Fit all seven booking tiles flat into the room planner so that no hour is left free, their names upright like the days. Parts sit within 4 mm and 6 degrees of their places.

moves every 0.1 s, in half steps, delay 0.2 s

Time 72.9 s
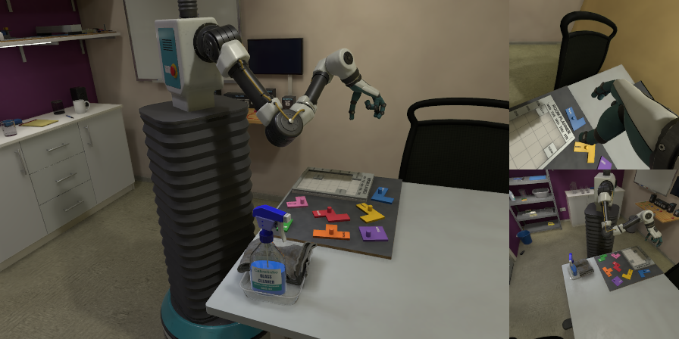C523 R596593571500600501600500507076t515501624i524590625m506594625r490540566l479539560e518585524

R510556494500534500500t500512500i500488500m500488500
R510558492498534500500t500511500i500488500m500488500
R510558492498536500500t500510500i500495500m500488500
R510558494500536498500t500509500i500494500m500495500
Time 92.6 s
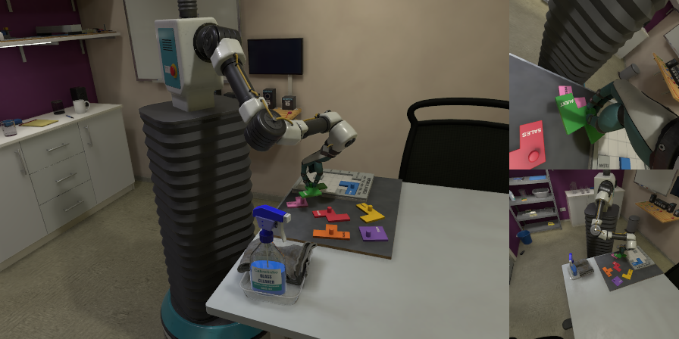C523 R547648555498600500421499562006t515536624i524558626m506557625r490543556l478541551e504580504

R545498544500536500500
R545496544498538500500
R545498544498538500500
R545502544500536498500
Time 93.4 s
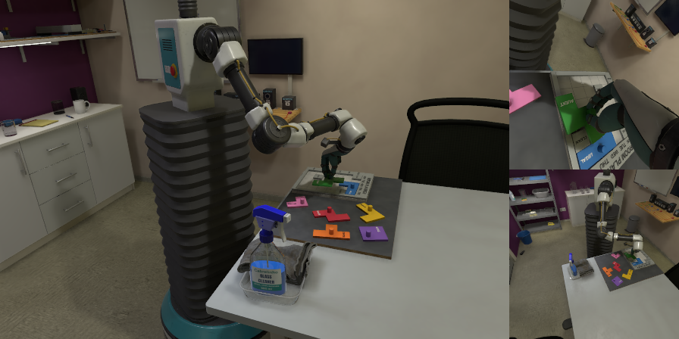C523 R567649573497600500464499593006t515536624i524558626m506557625r490543556l478541551e508589520

R503514505
R498506500
hold
hold
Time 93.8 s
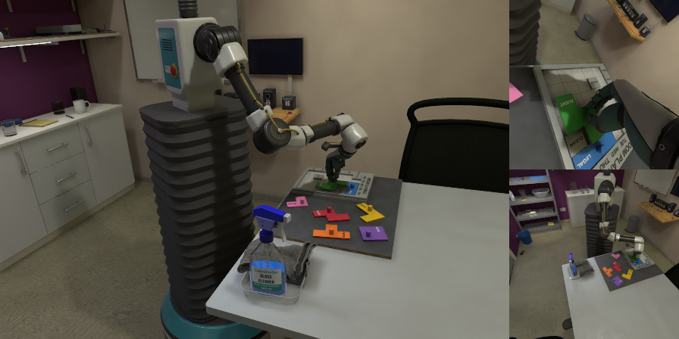C523 R570654576498600500472499596006t515536624i524558626m506557625r490543556l478541551e509591526

hold
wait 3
R498496500
hold
hold
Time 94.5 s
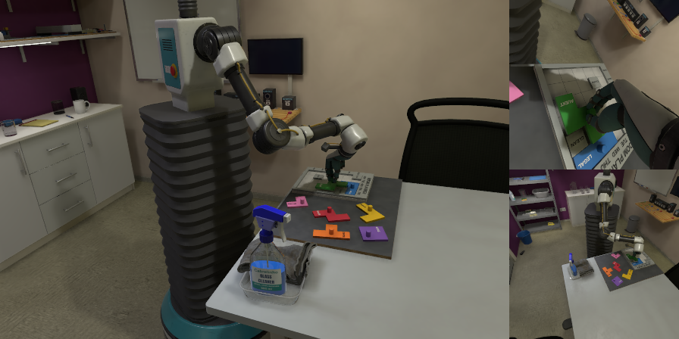C523 R570655576498600500472500596006t515536624i524558626m506557625r490543556l478541551e508592526

hold
R498500501500500502500
R500502502501500502500
R500504502
R500504500
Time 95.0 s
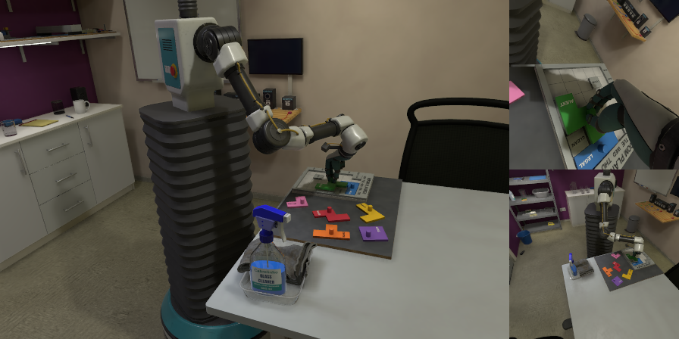C523 R570655576497600500472499596006t515536624i524558626m506557625r490543556l478541551e509592526

R498506501
R498506501
R500504500
R500502498500498500500
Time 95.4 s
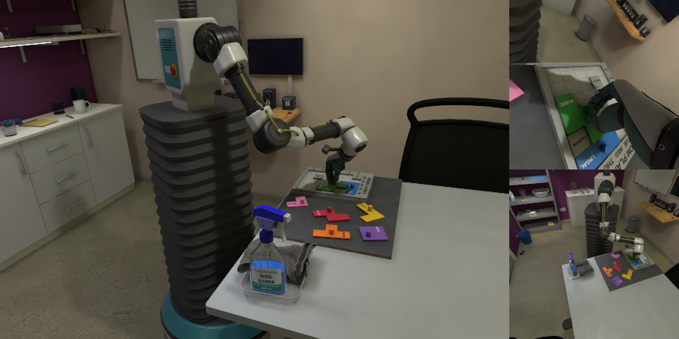C523 R570657576497600501472498596006t515536624i524558626m506557625r490543556l478541551e509592527

R500502498
R500502500
hold
hold
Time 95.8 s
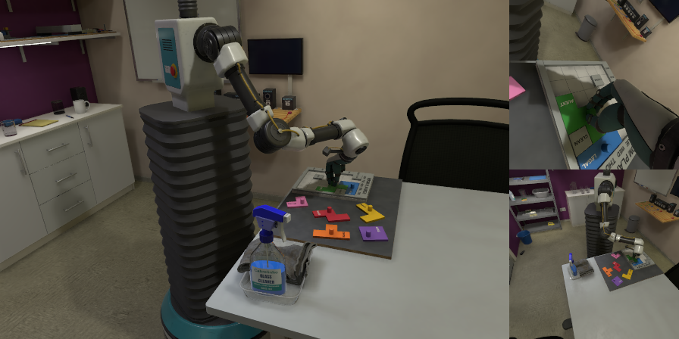C523 R570658575497600501471498596006t515536624i524558626m506557625r490543556l478541551e509592528

hold
Rt500504499i499497499m500498499
R498496501t501500500i500499500m500499500
R498494501t500498500i500502500m500502500
Rt500496500i500505500m500504500
Rt500494500i500507500m500508500r500499502l500499501
Ri500506500m500508500r500497503l501497503
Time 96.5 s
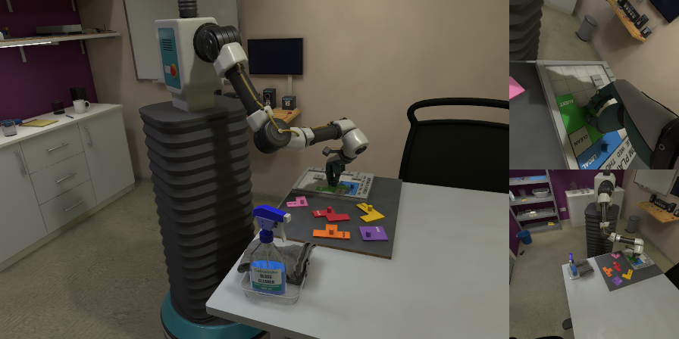C523 R570658575497600501471498596009t516534624i524559626m506557626r490543556l478541551e509592528

Rt500497500i500503500m500505500r500498506l501498505
Rm500501500r500499504l500499503
R500492500i500499500r500500503l500500502
R498474500r500500502l500500502
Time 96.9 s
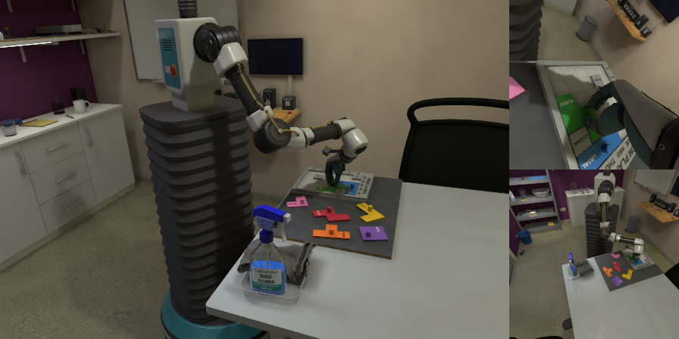C523 R570658575497600501471498596022t515529624i524566626m506566625r490540559l479539554e509592528

R497460497500498500500t500498500i500501500m500501500r500500502
R492462482500492498500r500500502
R487474460499484498500r500500502l501500502
R479484431499478498500r500500502
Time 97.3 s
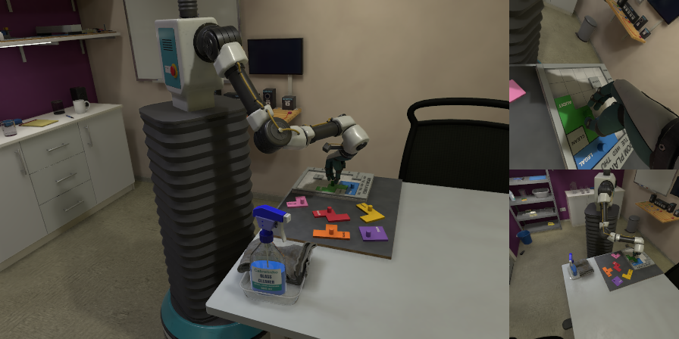C523 R570653575497600501470498595022t515528624i524565626m506565625r490541563l478539557e509591525

R474490412500474498500r500500502
R472494403500474498500r500500502l500500501
R470496400500476498500
R470498400500476500500
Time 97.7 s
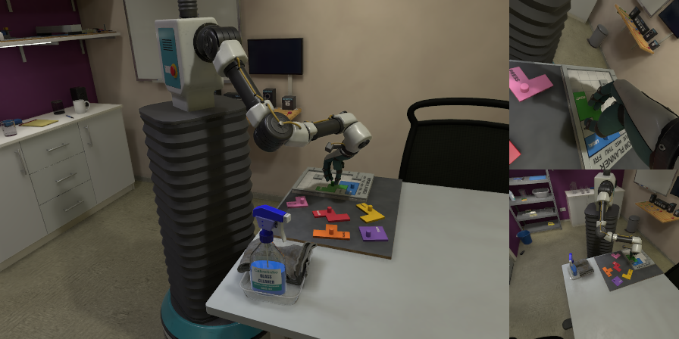C523 R566650561499600500456500590024t515527624i524566626m506566625r490541565l479539559e509583512

R472502403500476500500
R476510418500476500500
R481518434498478500500
R487518460498484500500
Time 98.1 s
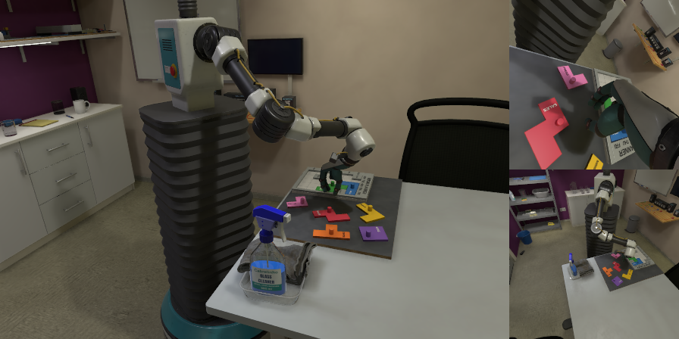C523 R560650540500600500440500580024t515527624i524566626m506566625r490540566l479539559e509570498

R491514479500490500500
R496506493500496502500
hold
hold
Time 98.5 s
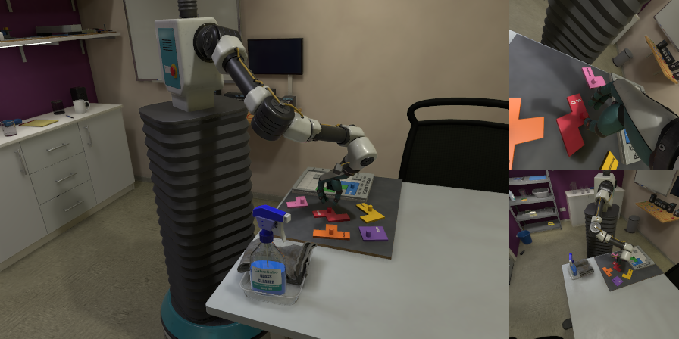C523 R557654529500600501431500572024t515527624i524566626m506566625r490540566l479539559e509569497

hold
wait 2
R501496504
hold
hold
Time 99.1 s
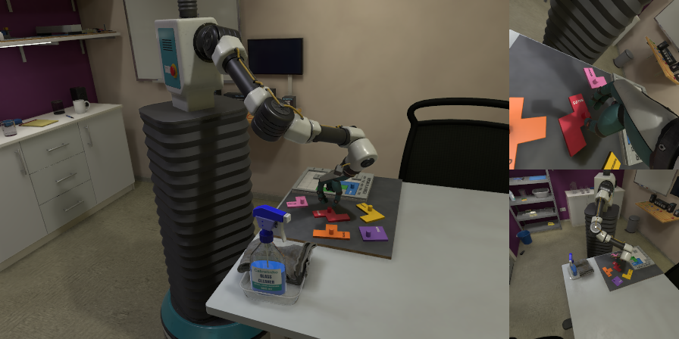C523 R557654529500600500430500572024t515527624i524566626m506566625r490540566l479539559e509570498

hold
R500506500
R502516500i500499500
R501520502t500504499i499497499m500498499r500500499
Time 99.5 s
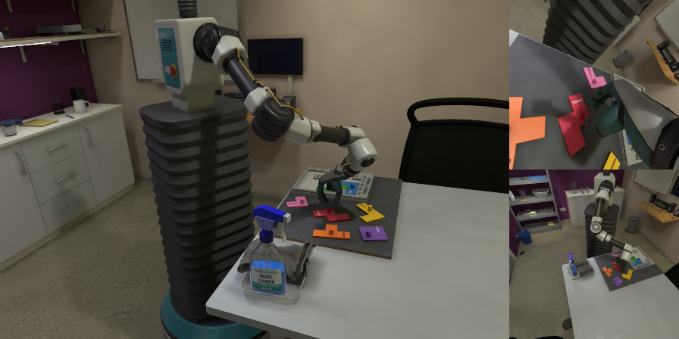C523 R557655529500600500430500572024t515527624i524566626m506566625r490540566l479539559e509570498

R500520502t500504500i500494500m500495500r500499500
R498516501
R498510501t500502500i500496500m500496500
Rt500503500i500494500m500495500
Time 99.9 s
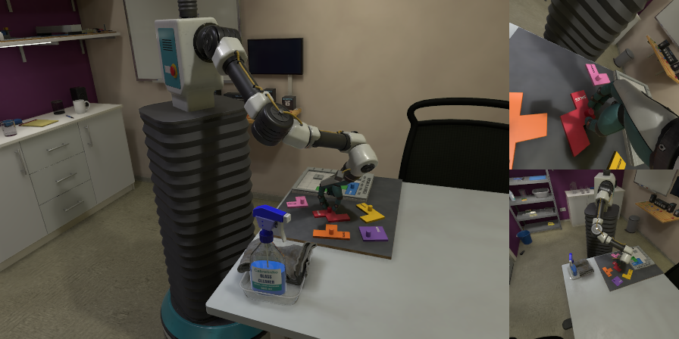C523 R558659529499600500430499572018t515530624i524563625m506563625r490540566l479539559e508575502

Ri500494500m500495500r500501500
Rt499503500i500494500m500495500
Rt499501500i500498499m500495500
Rt500499500m500495500
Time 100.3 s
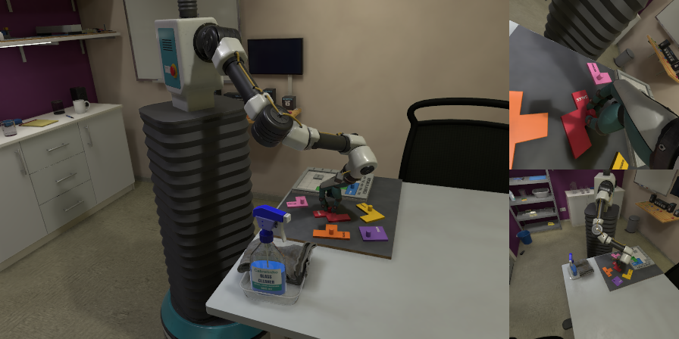C523 R558661529500600500430500572010t516532624i524557626m506558625r490540566l479539559e508576503

Rt500502500i499497500m500499500
Rt501507498i499495499m500499498r500500499l500500499
Rt500508498r500500497l501500497
R500494502t501509497m500498498
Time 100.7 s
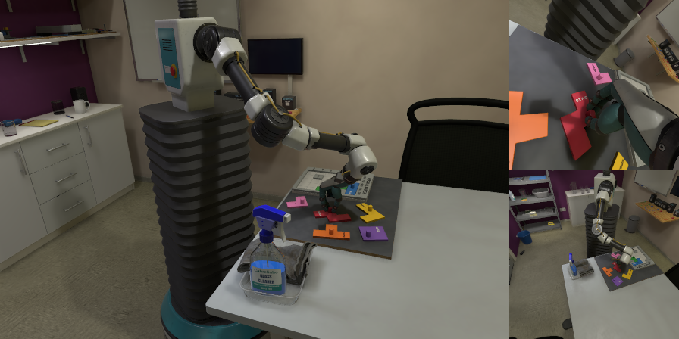C523 R558661529500600500430500572009t515531625i524555626m506555626r490540566l479539559e508576503

R500480502t501508498r500500497
R501462506i499495498m499497499r500500497l500500497
R506448520500506498500
R514442536500514500500r500500497
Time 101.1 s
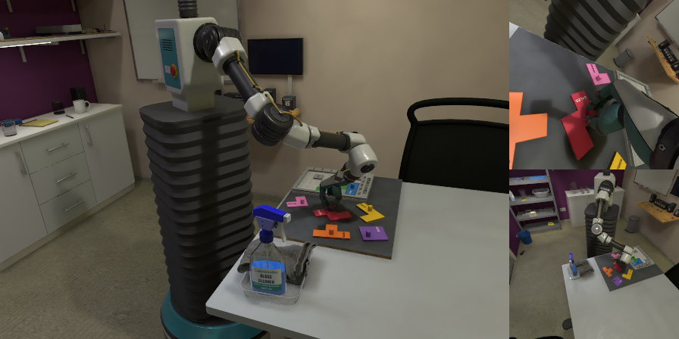C523 R558658529500600500431500572007t515533624i524555626m507556625r490540563l479539556e508575502

R525452559500518502500t501509498m500497499r500500497l501501498
R536470582500518500500t501510497i498494498
R543486596500518500500m500496499r499501498l500501498
R546494601500516502500m500496498r499501498
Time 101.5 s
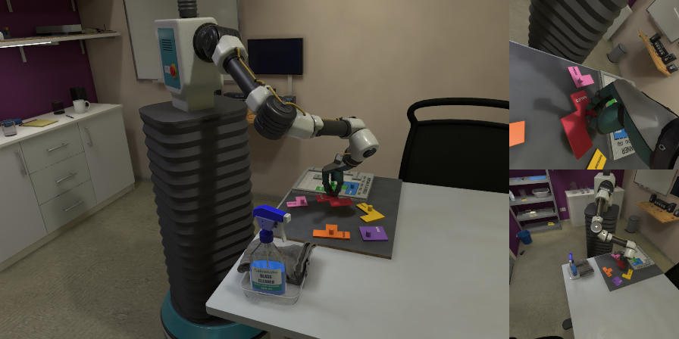C523 R562648538500600500438500578007t515533624i524555626m506555625r491540559l479539553e510569498

R546496603500516502500i498493497l500501499
R544496603500514500500r500501498l500501499
R544496601498514500500
R544496599498516500500
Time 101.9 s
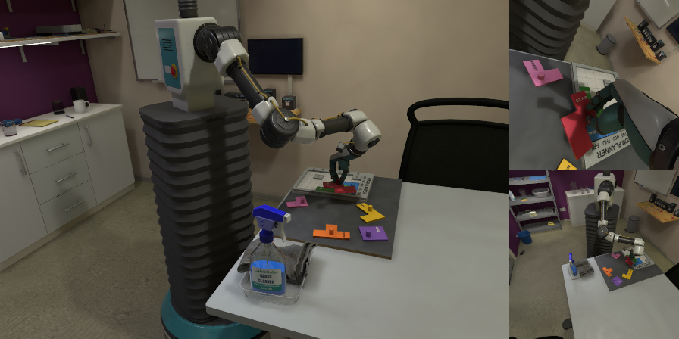C523 R572647560498600500448499586006t515533624i524555626m506555625r490541557l479541552e514582515

R546496601500516500500m500497499r500502499l500501500
R544498601500514500500
R541502596500518500500
R537508587498520500500
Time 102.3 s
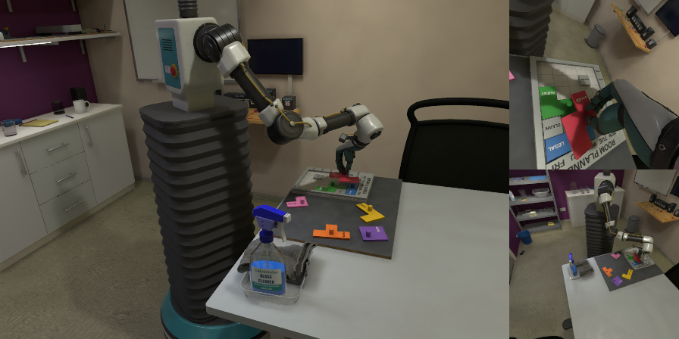C523 R582648582497600500458499591006t515533624i523555625m506555625r490543556l478542551e520589537

R527518562499518498500
R516524539500514498500
R505522515
R499516504
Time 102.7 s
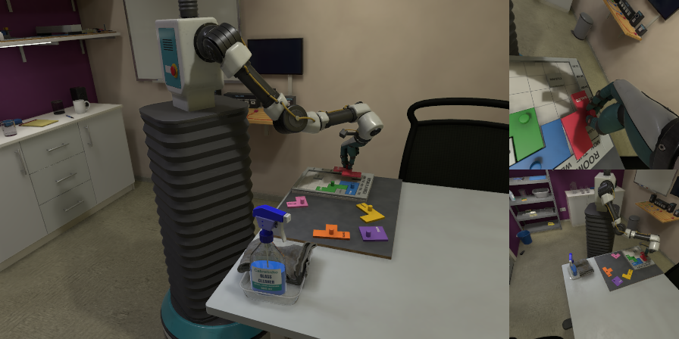C523 R589651598497600499470500596006t515533624i523555625m506555625r490543556l478542551e526587556

hold
hold
hold
hold
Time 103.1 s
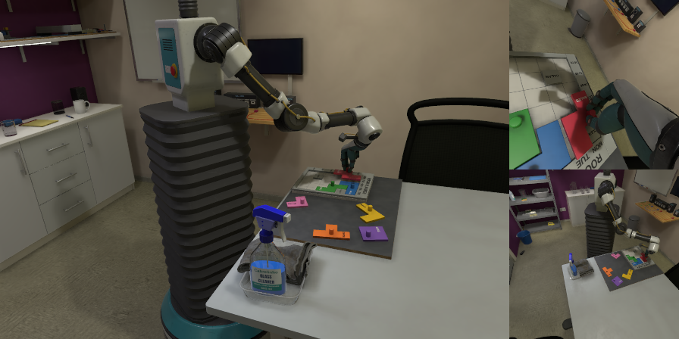C523 R590655599497600500472500596006t515533624i523555625m506555625r490543556l478542551e527586559

hold
R496496499
hold
R496496499
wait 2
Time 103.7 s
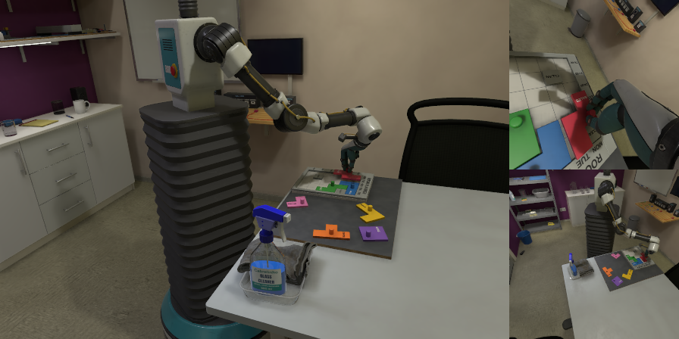C523 R590655599497600500472500596006t515533624i523555625m506555625r490543556l478542551e526587559

R496498499498506500500
R497500497496508499500
R497504497498506500500
R498506500
R498506501
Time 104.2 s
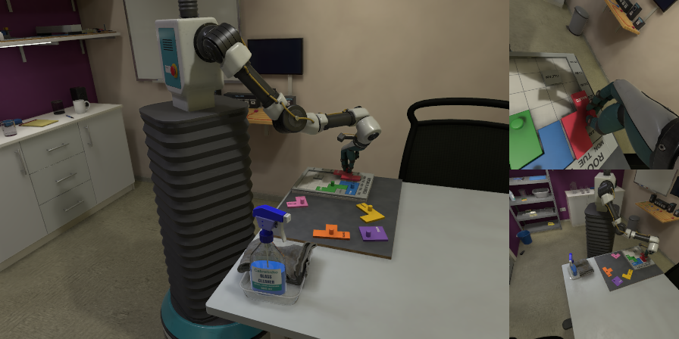C523 R590655599498600498475501597006t515533624i523555625m506555625r490543556l478542551e525588558

R498502501
R498504500
R500504498
R500502500
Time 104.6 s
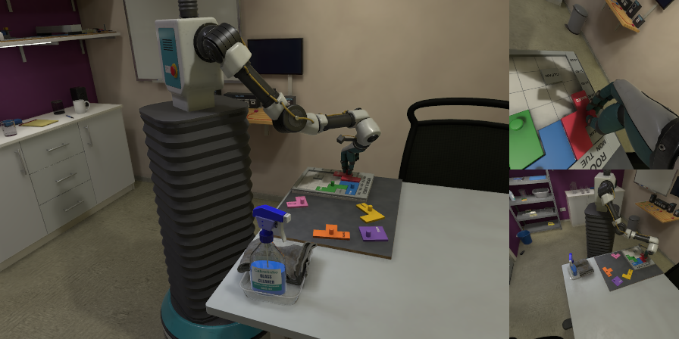C523 R590657599497600499476501597006t515533624i523555625m506555625r490543556l478542551e526587559

R498500500498502500500
hold
R498496500500500500500
hold
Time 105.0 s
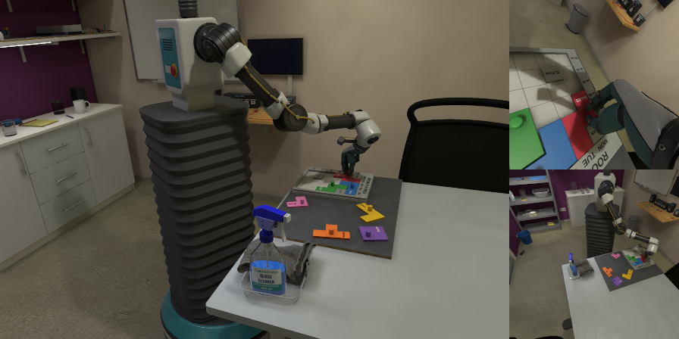C523 R590658598497600498477501597006t515533624i523555625m506555625r490543556l478542551e526587559

hold
Rt501508498i499495498m500498499
Rt500503500i500498500m500499500
R498494501t500499500i500501500m500501500
R498492501t500497500i500503500m500503500
Rt500495500i500505500m500505500
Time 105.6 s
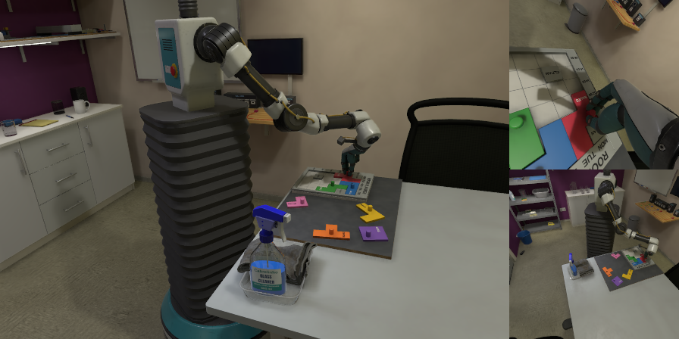C523 R590658598497600498477501597007t515533624i524555626m506555625r490543556l478542551e526587560

Rt500494500i500510500m500510500r500498504l501498502
Rt500498500r500499503l500499503
Ri500505500m500505500r500498507l501498506
R496494499i500501500m500501500r500499504l500500504
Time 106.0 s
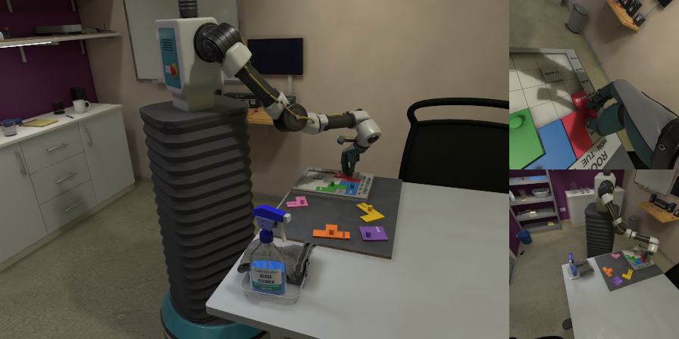C523 R590658598497600498477501597017t514528624i524561626m506561625r490543556l478542551e526587559

R496476499m500499500l500499502
R494458499t501499500i500501500m500501500r500500502l500500502
R482460488500492498500
R468474472502482499500r500500502
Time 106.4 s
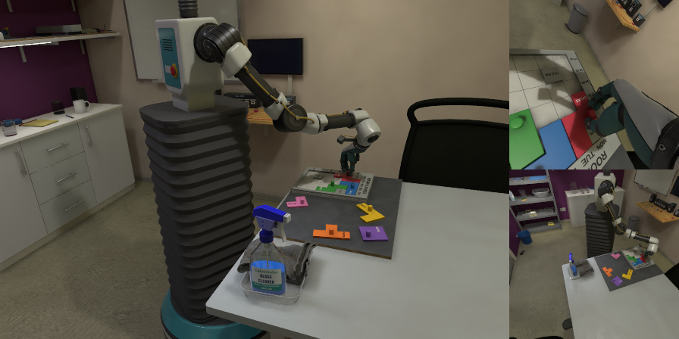C523 R590656598497600498477501597022t514528624i524566626m506566625r490541562l478540557e526587558

R451484456502474499500r500500502l500500501
R437488444502468499500
R431492436500466500500r500499501
R429496436500466500500r500499501l501499501
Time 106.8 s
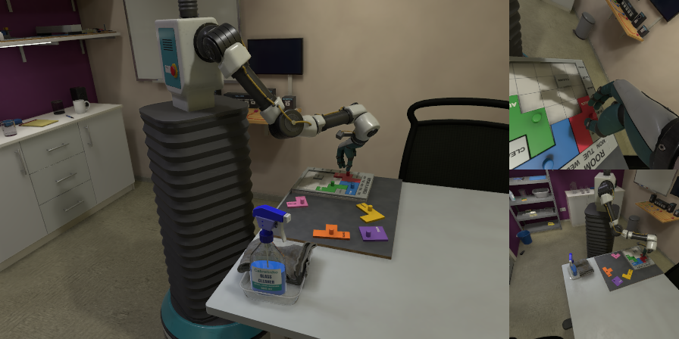C523 R584650593499600499466501594024t515527624i524567626m506567625r490541565l478540558e521590549

R430498438502466500500
R431498436501466502500
R429498434500464502500
R429498436500466500500
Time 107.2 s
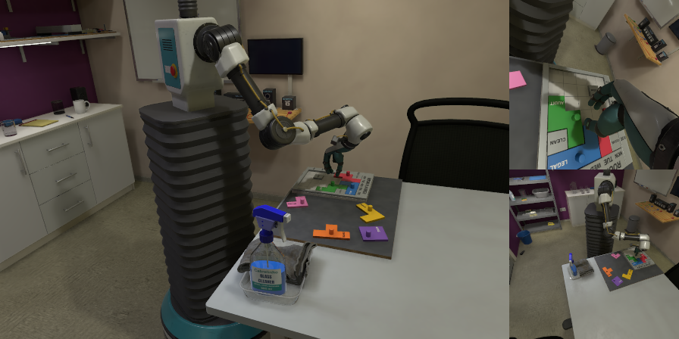C523 R569649579500600500443500582024t515527624i524567626m506567625r490540566l479539559e513592534

R430498438500466500500
R431498436500466500500
R433500437500466500500
R434504439500466502500
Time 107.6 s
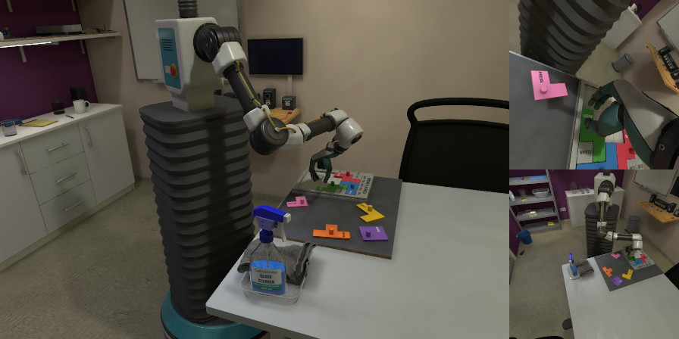C523 R554649565500600500423500564024t515527624i524567626m506567625r490540566l479539560e505589518

R442510449500470502500
R454518458500476500500
R469518474500484500500
R483514486498490501500
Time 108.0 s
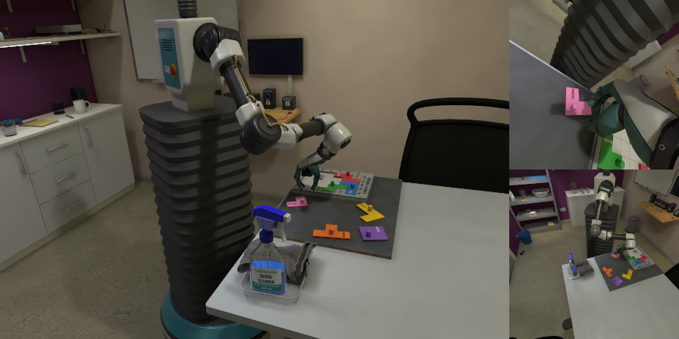C523 R540651551500600500410500544024t515527624i524567626m506567625r490540566l479539560e499583505

R495506497
hold
R500498502500500500500
R500498502
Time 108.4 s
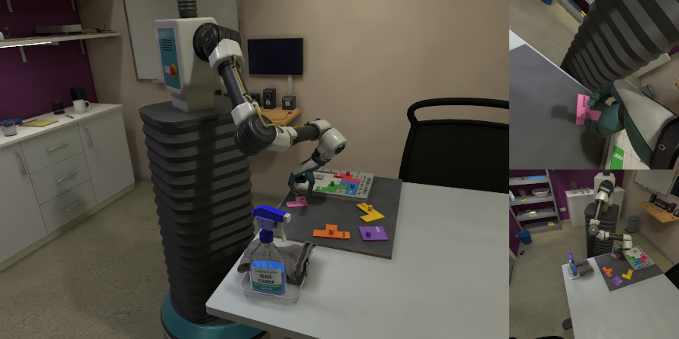C523 R536654547500600500407500536024t515527624i524567626m506567625r490540566l479539560e496583504

R500500502
R501508502
R501516502i500499500
R501520502t500504499i500496499m500498499r500500499l500500499
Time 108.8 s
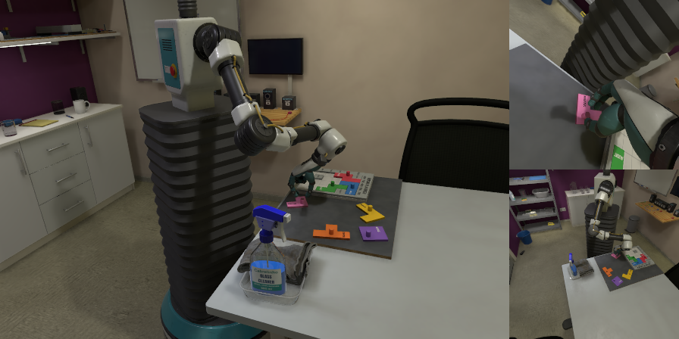C523 R536655547500600500407500536024t515527624i524567626m506567625r490540566l479539560e496583504

R500520502t500504500i500494500m500495500r499500500l500501500
R500516502i500494500
R500510502t500503500i500495500m500496500l500500501
Rt500503500i500494500m500495500
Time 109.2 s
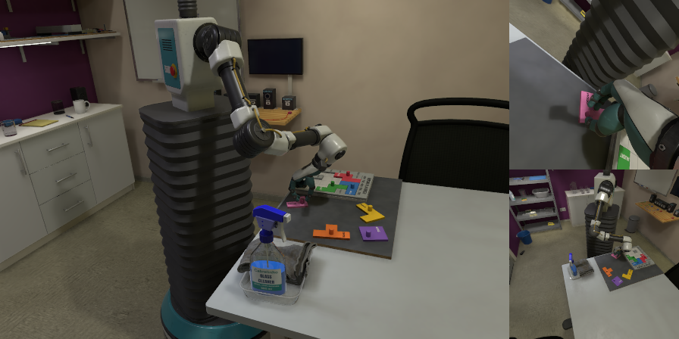C523 R536659547500600500407500536018t515530624i524562626m506564625r490540566l479539559e495586507

Rt500503500i500494500m500495500r501500500
Rt499503500i500494500m500496500
Rt499501500i500494499m500495500
R500498502t500502499i499498499m500499499
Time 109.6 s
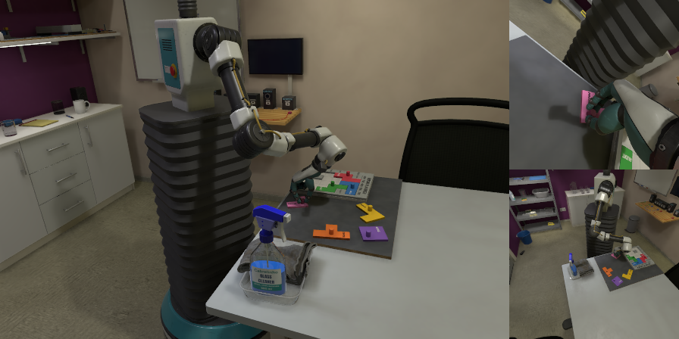C523 R536661547500600500407500536009t516533624i524556626m506558625r490540566l478539560e494587509

Rt501507498i499498499m500498499r500500498l500500498
Rt502512496i498497498m500497497r500500497l501500497
hold
Rt501510497i499495498m499495498r500500497l501501497
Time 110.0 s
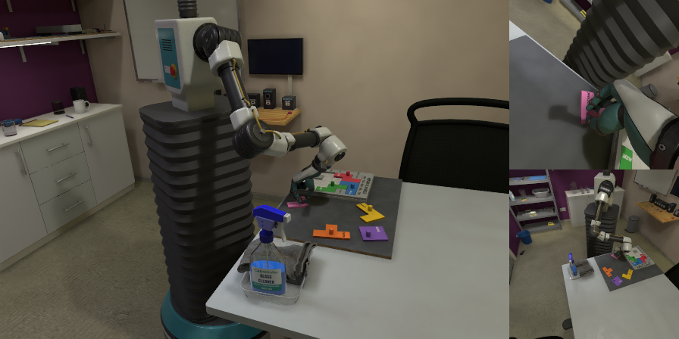C523 R536661547500600500407500536007t515533624i524554626m506557625r490540565l479539559e494587509

Ri499494498r500500497
R501498504t501509498l500500498
Rr500500497l500500498
R501498504
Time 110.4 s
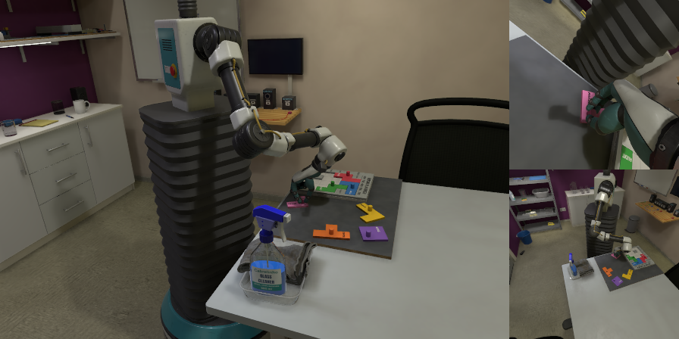C523 R536661547500600500407500536006t515534624i524554625m506557625r491540561l479540556e494588509

Rr499500497l500501498
hold
Rr500501498l500501498
R500488502
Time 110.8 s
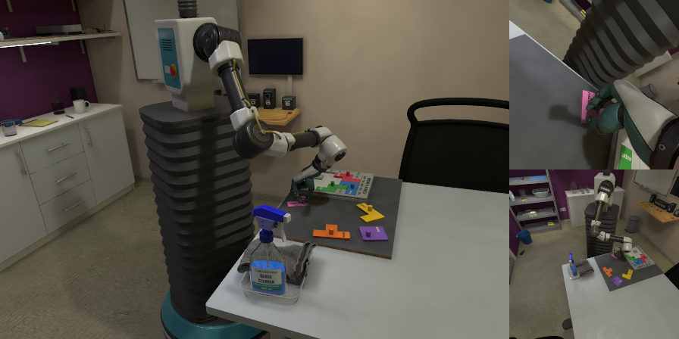C523 R537661548500600500407500536006t515534624i524554625m506557625r490540559l479540553e494588509

R500472502
R504454509500504500500r499501499l500501499
R511442521500512500500
R517446531500522500500
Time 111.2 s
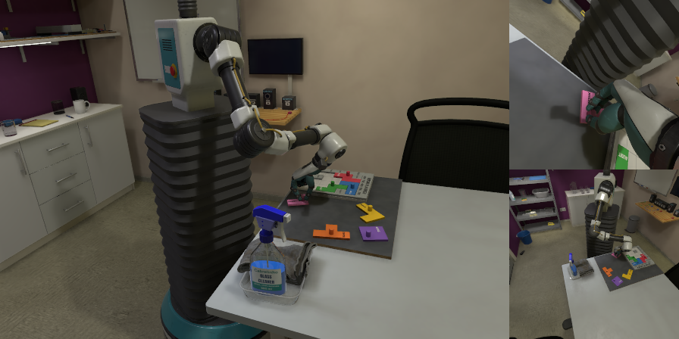C523 R537657548500600500407500536006t515534624i524554625m506557625r491541557l479541552e495586507

R522462536500530500500r500502499
R522480536502536500500
R521492534502538500500
R519496531500538500500
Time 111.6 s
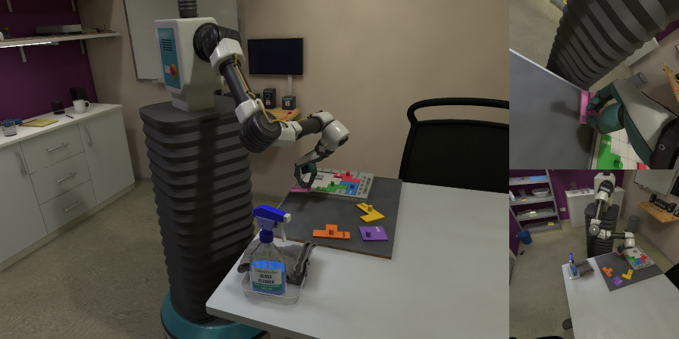C523 R541648554500600500415500552006t515534624i524554625m506557625r490542556l478542551e500580503

R519498531500538500500
R519498533500538498500
R517498531500538498500
R517496531500538500500
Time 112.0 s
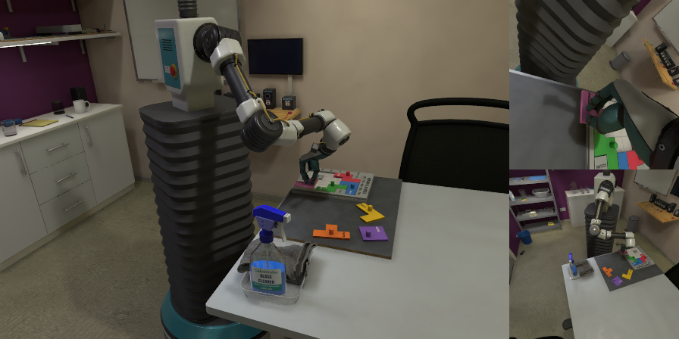C523 R545647561500600500433500574006t515534624i524554625m506557625r490543556l478542551e501580502

R519496531500540500500
R519498531500538498500
R517498531500538498500
R517498533500538498500
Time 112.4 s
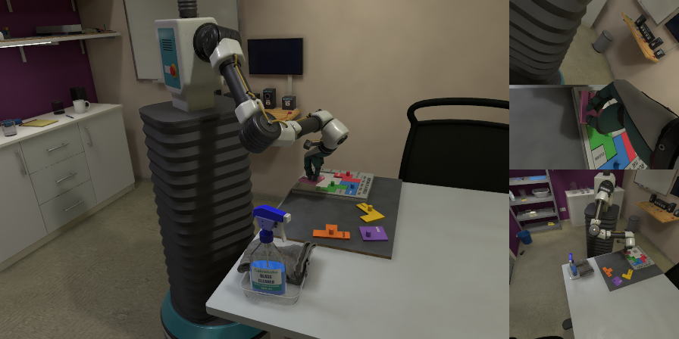C523 R549647567500600500458500591006t515534624i524554625m506557625r490543556l478542551e500581503

R517498531500538500500
R517498531502538500500
R519496531500538498500
R517498533500538498500
